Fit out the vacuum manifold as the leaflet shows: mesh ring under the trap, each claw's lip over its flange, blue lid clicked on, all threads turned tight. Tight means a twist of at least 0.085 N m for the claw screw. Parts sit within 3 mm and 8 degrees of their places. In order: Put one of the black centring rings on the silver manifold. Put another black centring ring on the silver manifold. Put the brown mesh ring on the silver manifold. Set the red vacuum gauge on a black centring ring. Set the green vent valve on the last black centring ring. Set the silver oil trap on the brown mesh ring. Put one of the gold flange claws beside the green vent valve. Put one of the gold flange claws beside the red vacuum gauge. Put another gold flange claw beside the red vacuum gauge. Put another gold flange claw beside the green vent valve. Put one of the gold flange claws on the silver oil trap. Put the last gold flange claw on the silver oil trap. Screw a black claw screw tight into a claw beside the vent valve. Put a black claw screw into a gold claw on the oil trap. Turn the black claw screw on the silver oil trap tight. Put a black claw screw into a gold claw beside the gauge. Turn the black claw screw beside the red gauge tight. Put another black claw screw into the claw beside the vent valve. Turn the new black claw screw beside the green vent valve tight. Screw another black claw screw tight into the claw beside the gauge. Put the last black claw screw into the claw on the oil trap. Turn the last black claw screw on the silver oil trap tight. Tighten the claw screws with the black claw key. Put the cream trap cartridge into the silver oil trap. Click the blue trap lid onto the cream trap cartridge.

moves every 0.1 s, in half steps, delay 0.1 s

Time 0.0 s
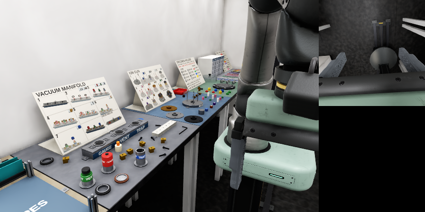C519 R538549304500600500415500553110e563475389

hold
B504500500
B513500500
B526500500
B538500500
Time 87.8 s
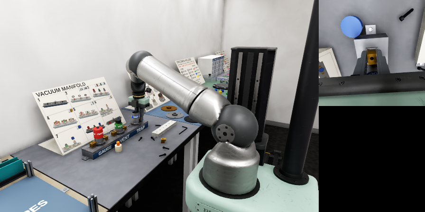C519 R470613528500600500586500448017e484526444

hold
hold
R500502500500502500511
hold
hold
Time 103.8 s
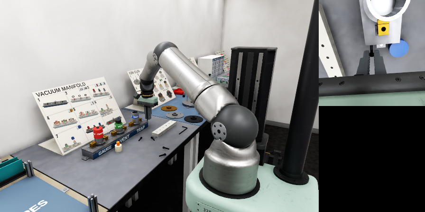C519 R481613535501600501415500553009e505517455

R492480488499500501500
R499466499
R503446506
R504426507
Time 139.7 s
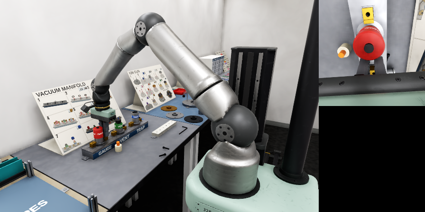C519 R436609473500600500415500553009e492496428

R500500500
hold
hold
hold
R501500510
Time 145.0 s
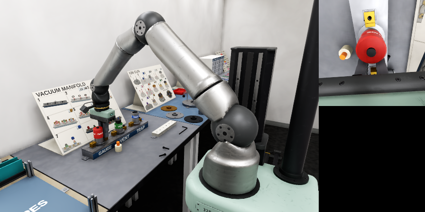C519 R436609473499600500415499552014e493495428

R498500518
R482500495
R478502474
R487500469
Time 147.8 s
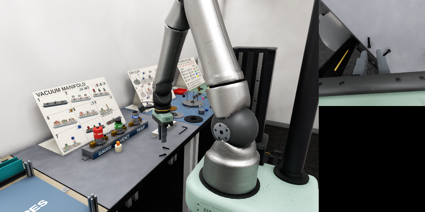C519 R503611454499600500463500593018e521473417

R506542500
R501520499
hold
hold
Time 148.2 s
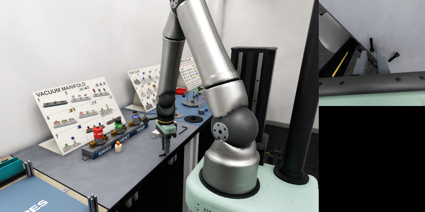C519 R504619454500600500463500593018e519476422

R500510500501502499500
R500520500
R499522501
R500520500
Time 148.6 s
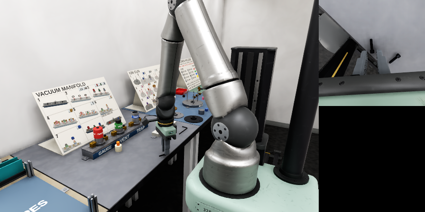C519 R504621454500600500464500593018e517479424

R500512500
hold
R500500500
hold
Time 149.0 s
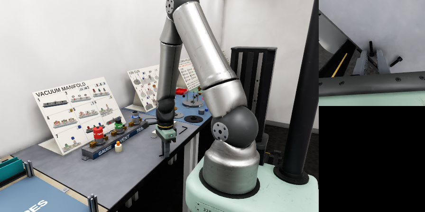C519 R504623454500600501464500593018e516480425

R500500500500500500482
hold
hold
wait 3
R500484500
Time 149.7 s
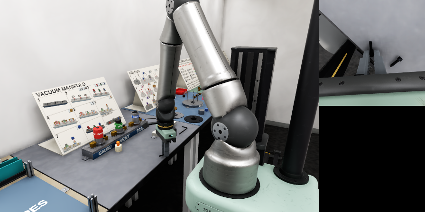C519 R504623454500600501464500593009e516480425

R496466498500504500500
R478450494500518500500
R456448489499536499500e499476443
R425466483499562499500e472492450
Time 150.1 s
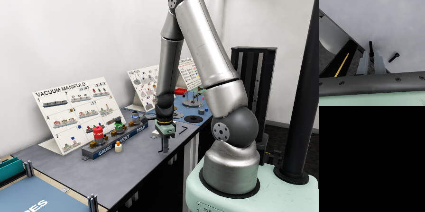C519 R501615453500600501473500596009e517474416

R399486478500584500500e440508458
R385498472500594500500e425516456
R383500470501598501500e422522453
R382500472501598501500e423528449
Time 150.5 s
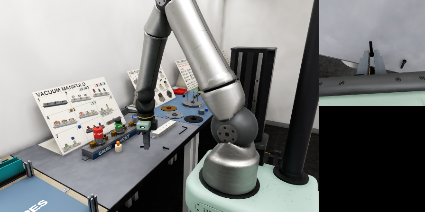C519 R478612448501600500537500593009e502478405

R380500473501598501500
R382502472501600501500
R382502472499600501500
R382500472499598501500
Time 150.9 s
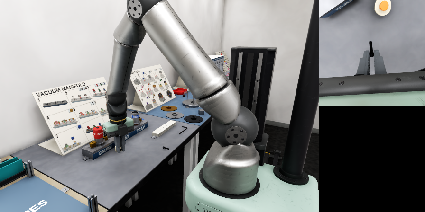C519 R452612441501600500591499542009e485486393

R383500473501598501500
R390502475501592501500
R406506482501582501500
R438518498501562501500
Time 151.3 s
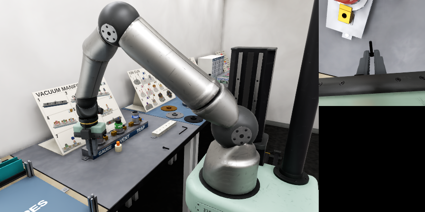C519 R427612436501600500596499472009e472499381

R469532513499540501500
R494534525499522501500
R509528524
R511512517
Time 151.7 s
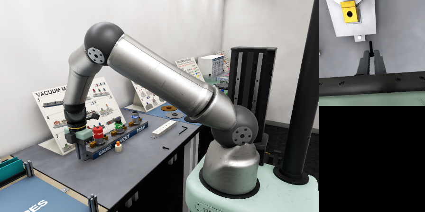C519 R421619439501600499585499447009e467506384

R508500514
R508486512
R508474512
R512470519
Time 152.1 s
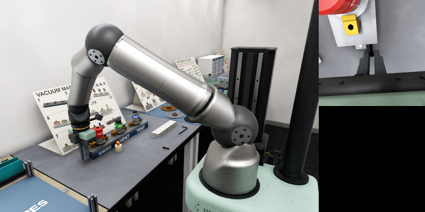C519 R422618441500600499585500447009e468504385

R515474524
R515482524
R514486520
R507478510
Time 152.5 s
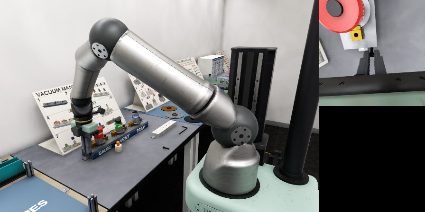C519 R425613445500600499585500447009e470502387

R500462500
R495440491
R493420490
R499412501
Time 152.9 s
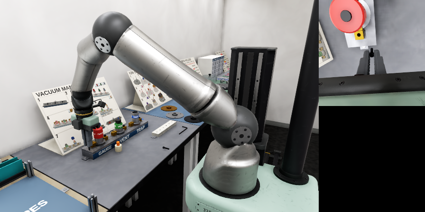C519 R425602445500600500585500447008e474496384

R508416520
R523436553
R536458582
R544480599
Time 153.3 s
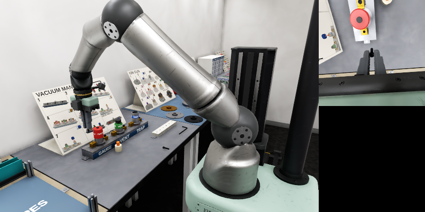C519 R428586453500600500585500447008e479492389

R548494606
R548508606
R546520597
R532544572
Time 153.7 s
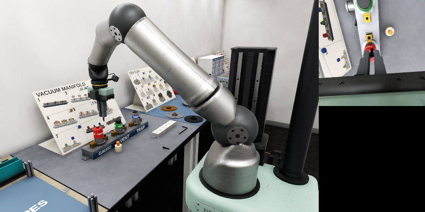C519 R439585476500600499585499447008e479495404

R520564544
R511562520
R503544506
R500522500
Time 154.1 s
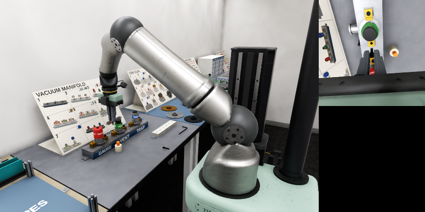C519 R443598484500600499585499447008e476501410

hold
hold
hold
R497512500
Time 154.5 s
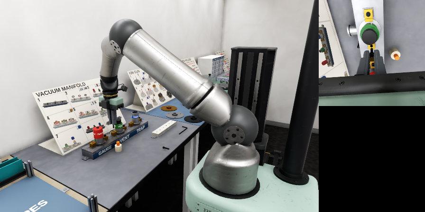C519 R443599484500600500585500447008e476502410

R497524500
R500532500
R500534500
R500532500
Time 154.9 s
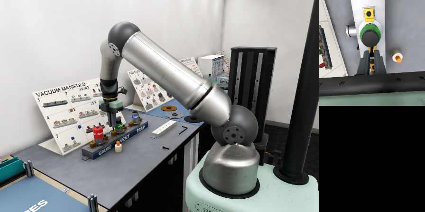C519 R443605484500600500585499447008e474505411

R500524500
R500512500
hold
R500500500
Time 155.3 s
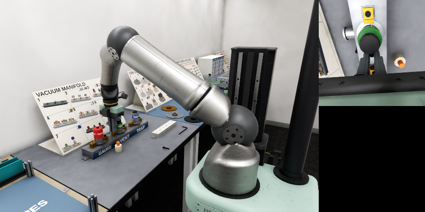C519 R443609484500600500585499447009e474506412

hold
R500500500500500500510
R500500500500500500504
hold
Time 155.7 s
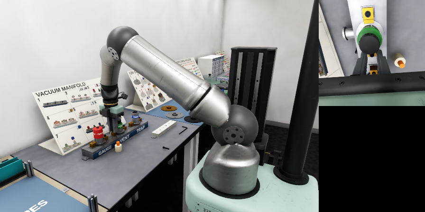C519 R443609484500600500585499447012e474506412

hold
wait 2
R499500490
R500500483
R508500500
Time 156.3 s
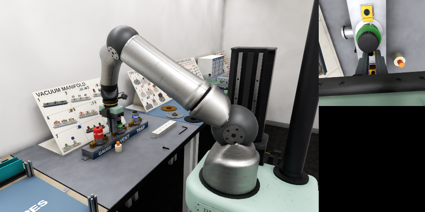C519 R442609483500600500585500447014e474505411

R517500517500500500500
R509500521
R494500514
R480500491
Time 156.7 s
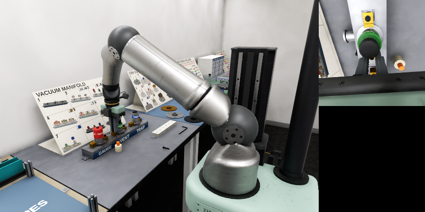C519 R443609486500600500585500447013e474506413

R475500471
R485500470
R505500485
R521500510
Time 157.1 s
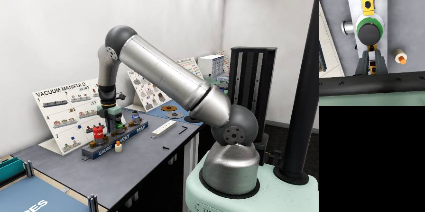C519 R442609481500600500585500447012e473505410

R522498529
R513498534
R497500520
R479500490
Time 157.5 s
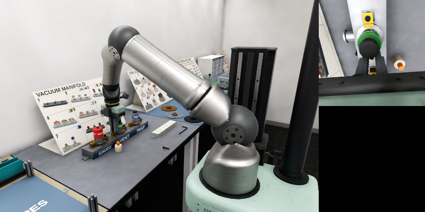C519 R443609486500600500585500447013e474506413

R475500471
R487500471
R505500485
R521500510
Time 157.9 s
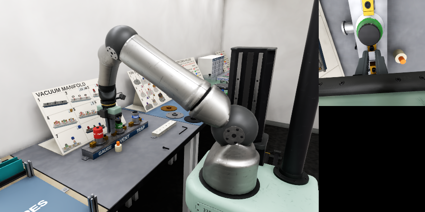C519 R442609481500600500585500447012e473505410

R522498529
R513500534
R497500520
R479500490
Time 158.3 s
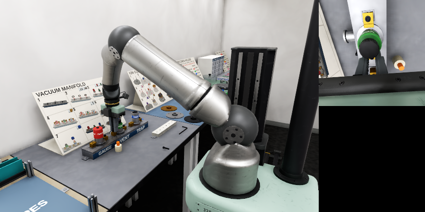C519 R443609486500600500585500447013e474506413

R475500471
R487500471
R505500485
R521500510
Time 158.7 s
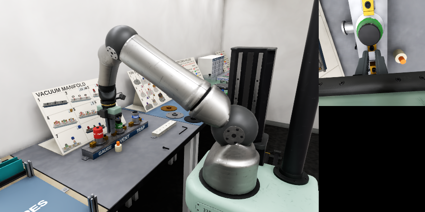C519 R442609481500600500585500447012e473505410

R522498529
R515500536
R498500521
R479500490
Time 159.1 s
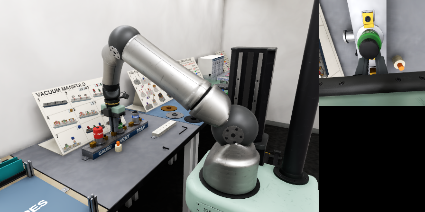C519 R443609486500600500585500447013e474506413

R475500471e486502474
R485500470
R503500483
R521500510
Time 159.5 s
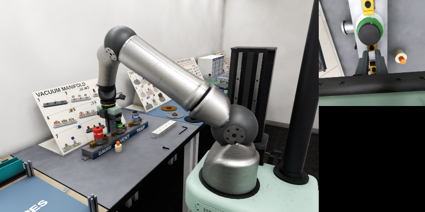C519 R442609481500600500585500447012e473505409

R523498530
R515500536
R498500521
R478500491
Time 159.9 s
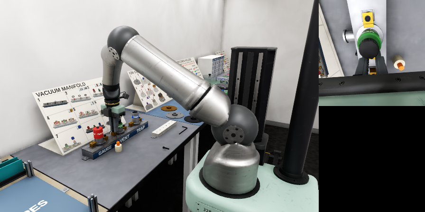C519 R443609486500600500585500447013e473507413

R475500471
R485500470
R503500483
R521500510
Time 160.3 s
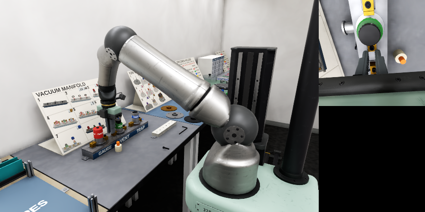C519 R442609481500600500585500447012e473505409

R522498529
R515498536
R498500518
R479500490
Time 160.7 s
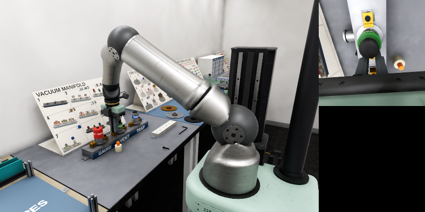C519 R443609486500600500585500447013e473507413

R475500471
R487502471
R503502483
R521500508
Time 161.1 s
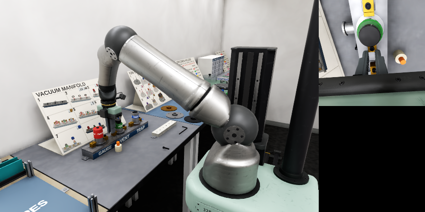C519 R442609481500600500585500447012e473505409

R522498529
R515498536
R505500528
R489500494
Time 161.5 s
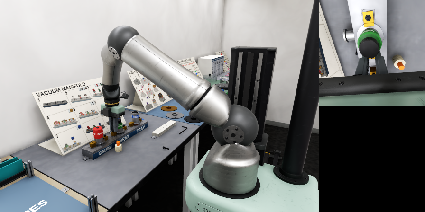C519 R444609486500600500585500447013e474506413

R488500476
R491500481
hold
hold
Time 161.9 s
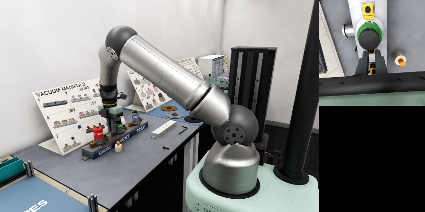C519 R442609483500600500585500447012e473506411

hold
R501484499
R500464500500496500503
R494450503500478500500
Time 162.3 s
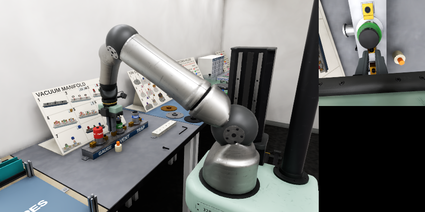C519 R442605483500600500586500448016e474504410

R490448507500458500503
R488462508500448500500
R490480507500448500503
R487492507500450500500
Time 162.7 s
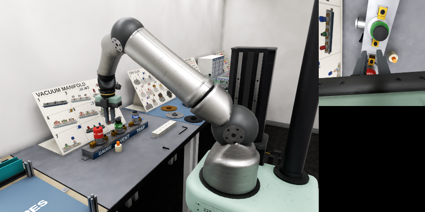C519 R440597484500600500598500482022e478500411

R489494505500450500503
R488496508500446500500
R487498510500442500504
R488500508500442500500
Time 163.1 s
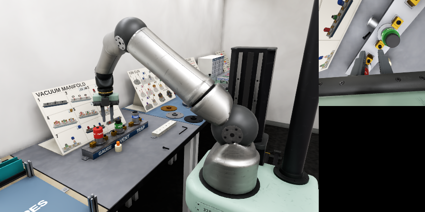C519 R437596486500600500597500524029e479500415

R487502507500444500500
R488504508500448500500
R490508507500450500506
R490514507500448500500
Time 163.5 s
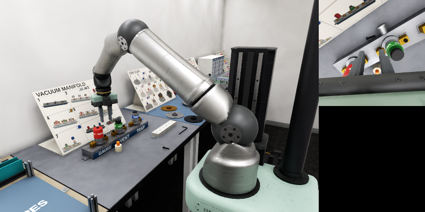C519 R434597488500600500579500561035e481502419

R487522507500448500500
R490548507500456500500
R494570506500468500500
R497566503500482500500
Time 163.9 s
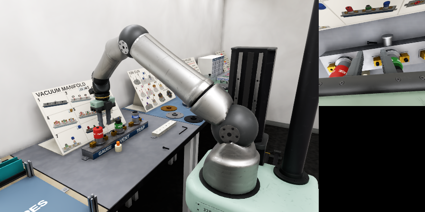C519 R432607489500600500555500584035e479507424

R497544500
R499522499
hold
hold
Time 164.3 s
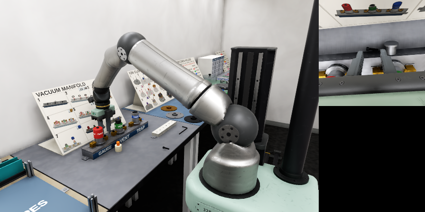C519 R432613489500600500553500585035e478510425

hold
R501510499500500500503
R501522499
R500534500
R500536500
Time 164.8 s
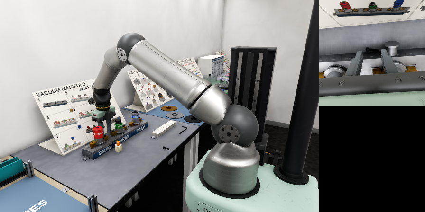C519 R432617489500600500553500585038e477512426

R500532500
R500526500
R500514500
hold
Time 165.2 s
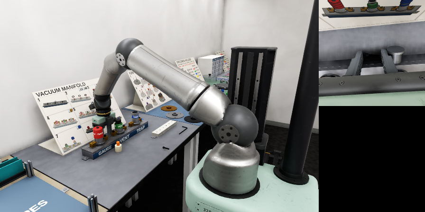C519 R432623489500600500553500585038e476515427

R500500500
hold
R500500500500502500462
hold
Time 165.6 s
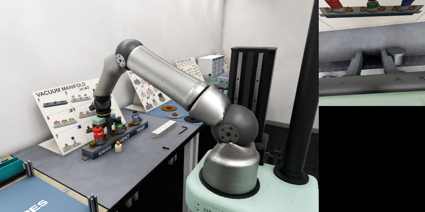C519 R432623489500600500553500585031e476515427

hold
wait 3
R493490498
R482480492
R465474475
